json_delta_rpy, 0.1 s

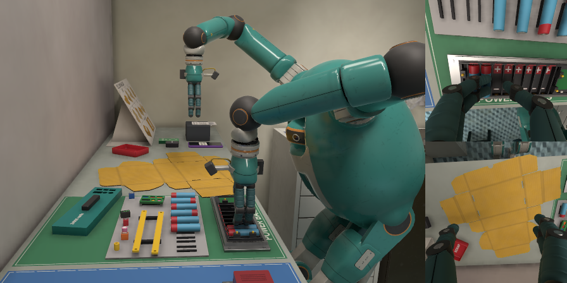R 465 -130 211, 0 0 -100, 0 100 0, 126, tips 0 -75 146, 12 74 147, -12 74 147. L 385 368 42, 0 -11 -99, 0 -99 11, 19, tips 0 20 145, 12 -16 145, -12 -16 145. Base. Camera 538 1155 386, -11 -97 -22, -99 10 3

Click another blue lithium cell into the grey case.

{"left": {"grip": 0.19, "index": {"index_x": 0.0, "index_y": -2.5, "index_z": 1.1}, "middle": {"middle_x": 0.0, "middle_y": -3.0, "middle_z": 0.7}}}
